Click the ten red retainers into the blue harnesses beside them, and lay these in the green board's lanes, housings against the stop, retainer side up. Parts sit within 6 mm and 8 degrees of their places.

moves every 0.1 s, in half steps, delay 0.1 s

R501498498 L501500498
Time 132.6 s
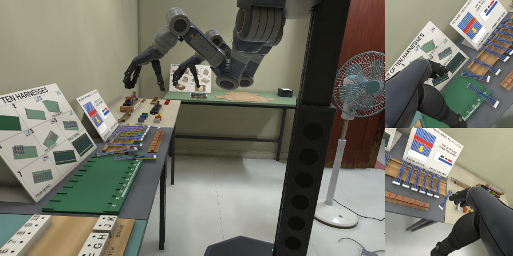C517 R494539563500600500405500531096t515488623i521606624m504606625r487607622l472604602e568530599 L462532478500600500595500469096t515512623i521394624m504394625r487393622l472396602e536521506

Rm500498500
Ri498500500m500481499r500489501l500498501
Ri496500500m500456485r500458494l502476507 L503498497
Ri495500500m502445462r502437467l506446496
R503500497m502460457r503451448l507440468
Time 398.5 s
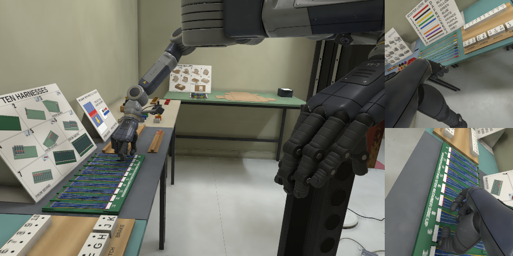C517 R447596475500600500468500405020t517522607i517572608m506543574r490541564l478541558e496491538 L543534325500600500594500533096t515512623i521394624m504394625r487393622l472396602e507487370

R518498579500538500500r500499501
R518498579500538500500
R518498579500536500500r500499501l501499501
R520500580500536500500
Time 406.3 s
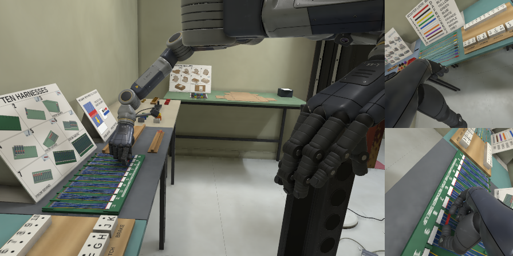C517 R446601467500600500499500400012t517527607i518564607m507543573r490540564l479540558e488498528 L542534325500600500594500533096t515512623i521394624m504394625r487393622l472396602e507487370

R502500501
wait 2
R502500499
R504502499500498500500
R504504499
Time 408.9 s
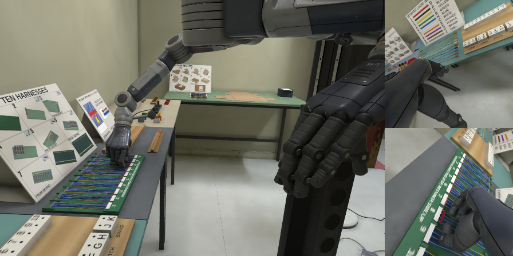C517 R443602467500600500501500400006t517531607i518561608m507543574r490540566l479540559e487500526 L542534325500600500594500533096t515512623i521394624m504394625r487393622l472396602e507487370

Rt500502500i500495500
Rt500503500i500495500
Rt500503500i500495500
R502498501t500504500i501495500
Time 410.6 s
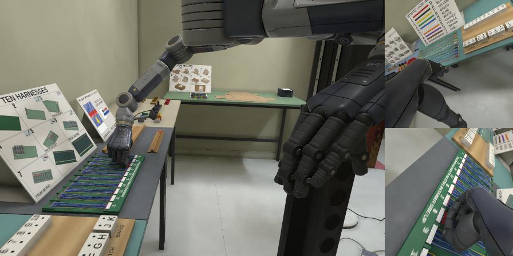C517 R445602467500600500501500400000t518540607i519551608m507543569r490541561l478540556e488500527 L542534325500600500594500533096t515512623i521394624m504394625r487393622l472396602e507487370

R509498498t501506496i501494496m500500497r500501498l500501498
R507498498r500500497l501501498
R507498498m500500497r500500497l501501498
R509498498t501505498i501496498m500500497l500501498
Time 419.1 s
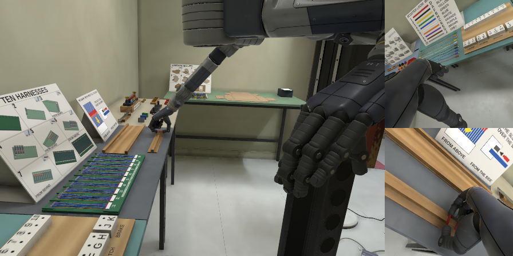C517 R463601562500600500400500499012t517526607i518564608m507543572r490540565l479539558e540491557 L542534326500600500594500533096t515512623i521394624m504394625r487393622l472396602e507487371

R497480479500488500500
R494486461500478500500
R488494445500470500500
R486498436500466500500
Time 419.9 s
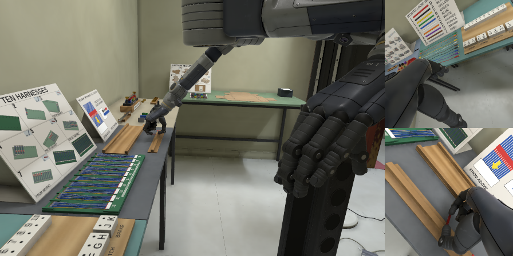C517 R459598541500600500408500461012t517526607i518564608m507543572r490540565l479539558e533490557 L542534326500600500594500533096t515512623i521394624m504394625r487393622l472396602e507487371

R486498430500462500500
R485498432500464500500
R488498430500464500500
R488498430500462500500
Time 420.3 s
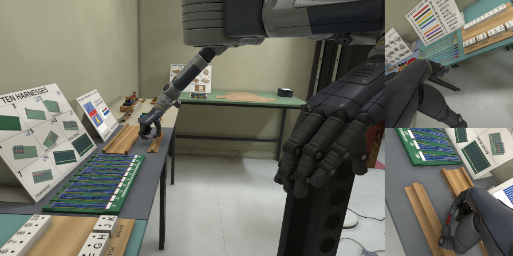C517 R456598525500600500423500436012t517526607i518564608m507543572r490540565l479539558e524491554 L542534326500600500594500533096t515512623i521394624m504394625r487393622l472396602e507487371

R486498430500462500500
R486498430500464500500
R486498430500464500500
R486498430498464499500
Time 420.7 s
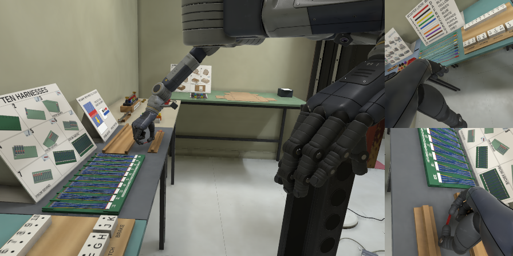C517 R453598510500600500444500417012t517526607i518564608m507543572r490540565l479539558e513491550 L542534326500600500594500533096t515512623i521394624m504394625r487393622l472396602e507487370

R486498430498462499500e451516472
R486498430500462500500
R486498430499464502500
R488498430499464502500
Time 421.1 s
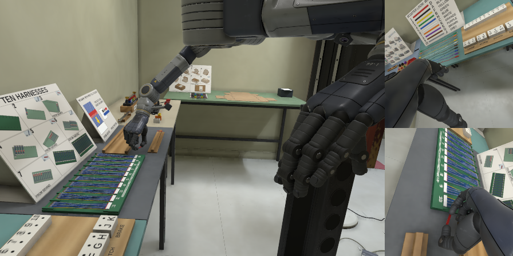C517 R449598494500600500470500405012t517526607i518564608m507543572r490540565l479539558e503494543 L542534326500600500594500533096t515512623i521394624m504394625r487393622l472396602e507487370

R488498430500464500500
R489498435500466500500
R489502447500472500500
R493512465500482500500
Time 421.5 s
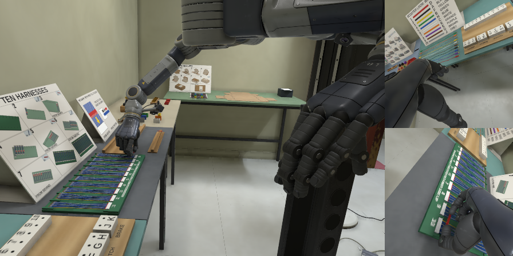C517 R446598480500600500496500400012t517526607i518564608m507543572r490540565l479539558e492496534 L542534325500600500594500533096t515512623i521394624m504394625r487393622l472396602e507487370

R497518481500490500500
hold
R502502499
R502498499499500502500
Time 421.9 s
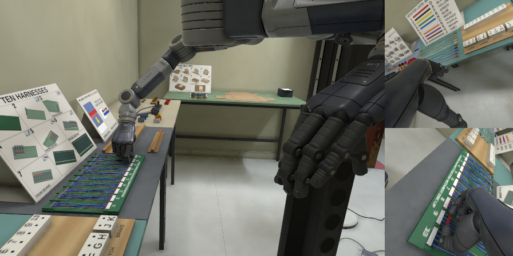C517 R446601476501600500503500400012t517526607i518564608m507543572r490540565l479539558e491499531 L542534325500600500594500533096t515512623i521394624m504394625r487393622l472396602e507487370

hold
R502500501
R504502501500502500500
R504502499500504500500
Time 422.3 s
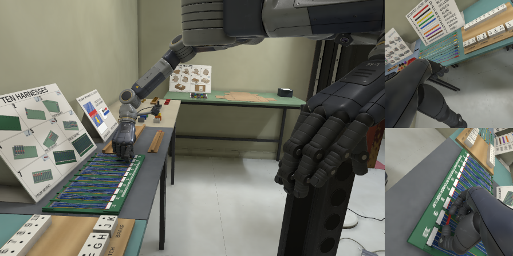C517 R446601476500600500503500400012t517526607i518564608m507543572r490540565l479539558e491499531 L543534325500600500594500534096t515512623i521394624m504394625r487393622l472396602e507487370

R507502498500504500500
R506502500
hold
R502500501
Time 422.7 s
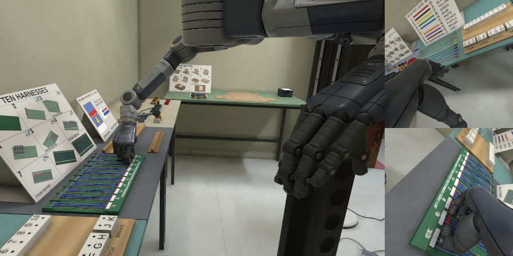C517 R446602476500600500500500400012t517526607i518564608m507543572r490540565l479539558e491499532 L543534325500600500594500533096t515512623i521394624m504394625r487393622l472396602e507487370

hold
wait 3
Rt500499500i500501500
R501498498t500498500i500502500
R496496499
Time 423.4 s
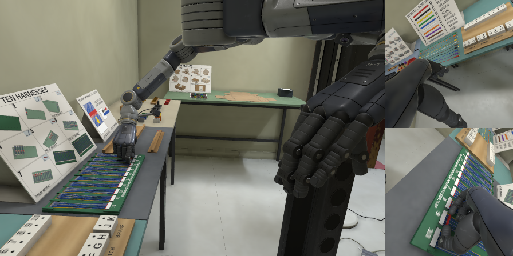C517 R446602476500600500501500400013t517525607i518564607m507543572r490540565l479539558e491499532 L542534325500600500594500533096t515512623i521394624m504394625r487393622l472396602e507487370

R487496501t500501500i500502500
R485498500i500502500m500500501r500500501l500500501
R492498498
R498498499m500500501
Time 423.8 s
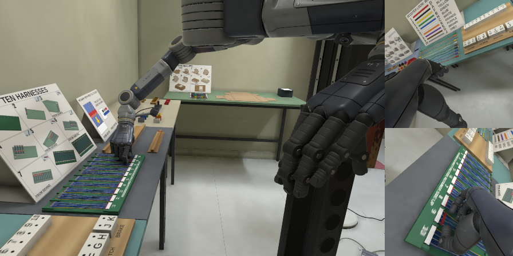C517 R444602476500600500501500400014t517526607i518567608m506543573r490540565l478539559e490500530 L542534325500600500594500533096t515512623i521394624m504394625r487393622l472396602e507487370

Rm500500501
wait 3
R502500501
hold
R502498501
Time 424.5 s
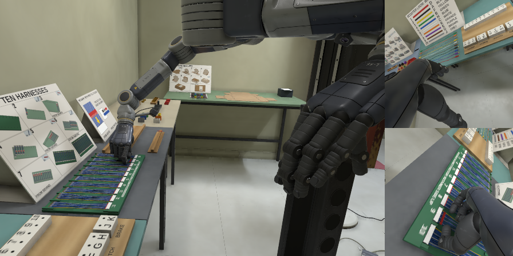C517 R443602476500600500501500400014t517526607i518567608m506543574r490540566l478539559e490500530 L542534325500600500594500533096t515512623i521394624m504394625r487393622l472396602e507487370

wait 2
R500498500t500502500i500499500
R499500502t500505500i500495500
hold
R502500499t500504500i500495500
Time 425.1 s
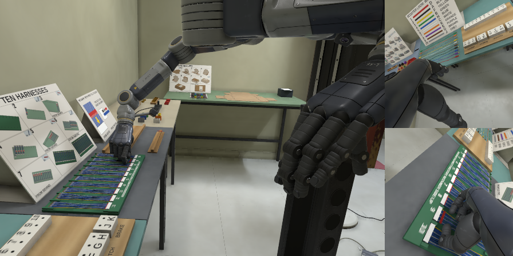C517 R443602477500600500501500400008t517530607i518563608m506543574r490540566l478539559e490500530 L542534325500600500594500533096t515512623i521394624m504394625r487393622l472396602e507487370

R504500499i501495500
Ri501495500
R506500500t500502500i500495500
R506500500t500503500i500495500
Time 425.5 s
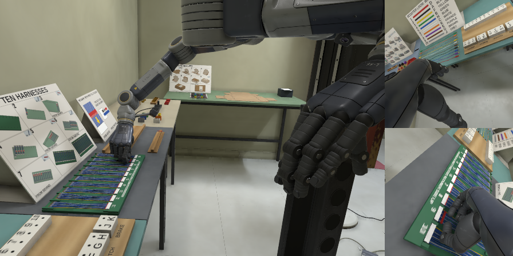C517 R444602476500600500501500400003t517533607i519558608m507543574r490540566l478539559e490500530 L542534325500600500594500533096t515512623i521394624m504394625r487393622l472396602e507487370

R508498500t500504500i500495500
R511498499t500504500i501495500
R511498499
R511498499t500503500
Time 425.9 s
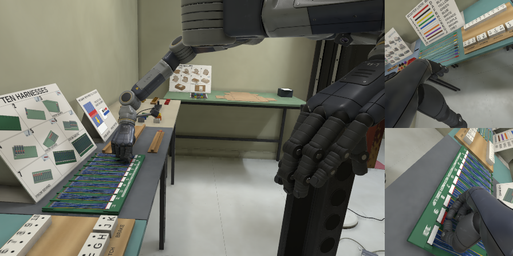C517 R445602476500600500500500400000t517537607i519552608m507543574r490540566l478539559e491500531 L542534325500600500594500533096t515512623i521394624m504394625r487393622l472396602e507487370

R509498498t500503500
R507500498t500504500
R509500496t500505500
R511498497t500502498i500497499
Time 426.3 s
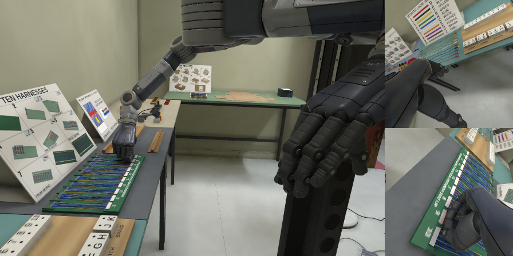C517 R446602476500600500500500400000t517540607i519552608m507543574r490540566l478539559e491499532 L542534325500600500594500533096t515512623i521394624m504394625r487393622l472396602e507487370

R516498496500500500500t501504496i501495497m500500497r500500498l501500498
R521498497t501506496i501493496r500500497
R524498496m500500497r500500497l501501497
R526498497t501506497m500500497r500500497
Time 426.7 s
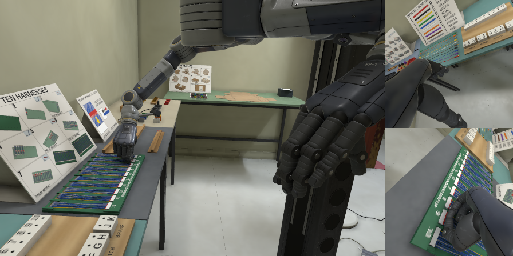C517 R446602476499600500500500400000t517541606i519551608m507543571r490540563l479539557e492498533 L542534325500600500594500534096t515512623i521394624m504394625r487393622l472396602e507487370

R526498497m500500497r500500497l501500498
R524500496m500500497r500500497l500500498
R514502495t501503498i501495496m500500497r500500497l500500498
R502502494t501501499i501497497m500500497l500500498
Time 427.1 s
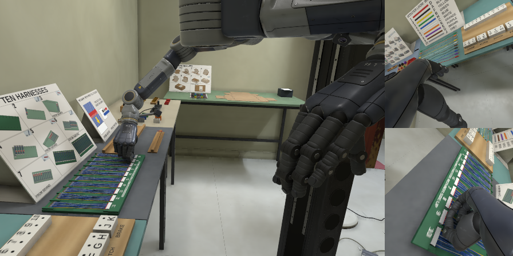C517 R446602477499600500500500400000t517541606i519552609m507543567r490540559l479540554e492498533 L542534325500600500594500534096t515512623i521394624m504394625r487393622l472396602e507487370

R499498496t501500499i501497498m500501498r500501499l500501499
R496496499m500501500r500502500l500501500
R492496500t500501499i500498498m500500502r500501501l500500501
R488498499
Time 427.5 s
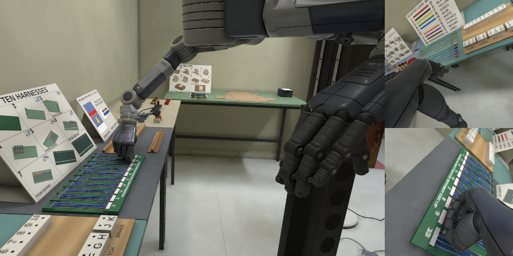C517 R446601476500600500500500400000t518540606i519551608m507544566r490542559l479541553e491499532 L543534325500600500594500533096t515512623i521394624m504394625r487393622l472396602e507487370

Rl500500501
Rr499500501
hold
Rr500500501
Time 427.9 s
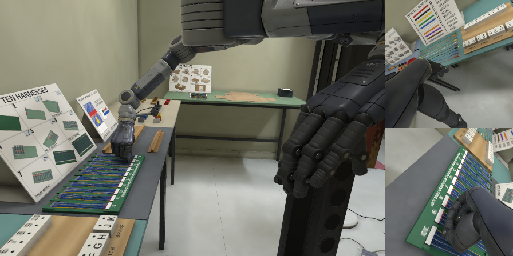C517 R444602476500600500500500400000t517540606i519551607m507544567r490541560l478541554e491499531 L542534325500600500594500533096t515512623i521394624m504394625r487393622l472396602e507487370

R502494501t500501499m500500501
R501482502500502500500t500497501i500504501m500500502r500500501l501500501
R504470509500506500500t500489502i499514501m499501503r500500502l501498503
R506474522500512500500t499485502i497519501m499501504
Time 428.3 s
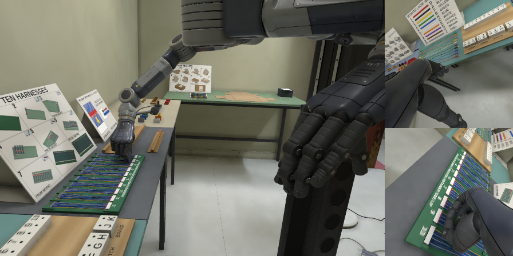C517 R444598477500600500498500400000t517536606i519557608m507544569r490541561l479540556e491496533 L542534325500600500594500533096t515512623i521394624m504394625r487393622l472396602e507487370

R510486538500520500500t500487500i498515500m500500505r500500502l500499503
R515494552500528500500t500492499r500500502
R517498559500534500500r500500502
R516498562500536500500t500499500r500500502l500500501
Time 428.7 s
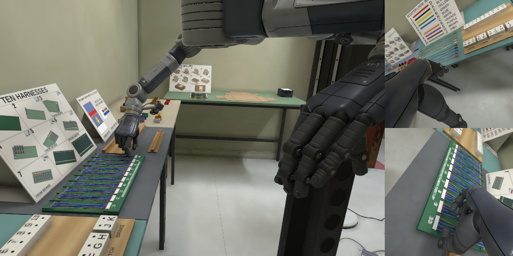C517 R447597488500600500478500402020t517523606i517571608m507544574r490541564l479539559e499493541 L542534325500600500594500533096t515512623i521394624m504394625r487393622l472396602e507487370

R516498562500536500500
R516498562500536500500r500499501
R516500562500536500500r500499501
R516500562500536500500
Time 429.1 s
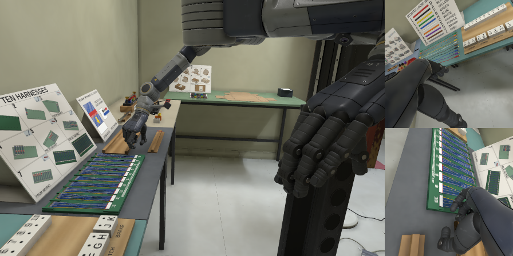C517 R449597502500600500452500412020t517523607i517572608m507544574r490540566l478539559e510491548 L542534325500600500594500533096t515512623i521394624m504394625r487393622l472396602e507487370

R516498562500536500500
R516498562500534500500
R516498562502534501500
R516498562502536501500
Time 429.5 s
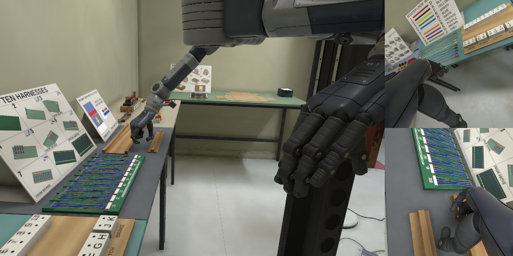C517 R452597516500600500431500428020t517523607i517572608m507544574r490540566l478539559e519490553 L542534326500600500594500533096t515512623i521394624m504394625r487393622l472396602e507487370

R516498562500536500500
R516498562500536500500
R516498562500536500500
R516500562500534500500
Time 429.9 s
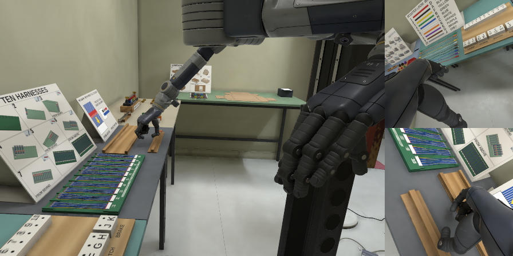C517 R455596530500600500414500450020t517523607i517572608m507544574r490540566l478539559e528488556 L542534326500600500594500533096t515512623i521394624m504394625r487393622l472396602e507487370

R516498562502534501500
R516498562502536501500
R516498562500536500500
R516498562500536500500
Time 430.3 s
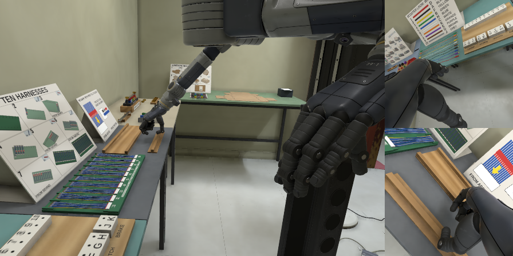C517 R458597544500600500403500475020t517523607i517572608m507544574r490540566l478539559e533487557 L542534326500600500594500533096t515512623i521394624m504394625r487393622l472396602e507487370

R516498562502536501500
R516498562502536501500
R517498560500534500500
R515498560500534500500
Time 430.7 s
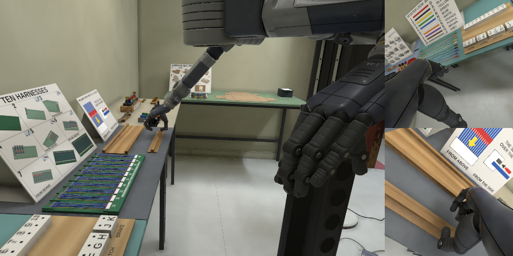C517 R461597558500600500400500502020t517523607i517572608m507544574r490540566l478539559e536486557 L542534326500600500594500533096t515512623i521394624m504394625r487393622l472396602e507487371

R514500556500532500500
R511504542502524501500
R509508527502516501500
R505506512
